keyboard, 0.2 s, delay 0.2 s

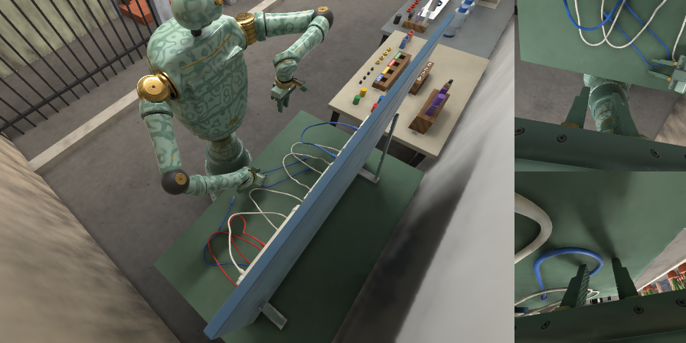R -41 1043 604, 36 76 54, -83 0 55, 34. L 69 765 776, 1 100 -1, -64 0 -77, 30. Base. Camera 1859, -5 86 51, 100 6 0

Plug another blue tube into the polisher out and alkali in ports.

R> x34
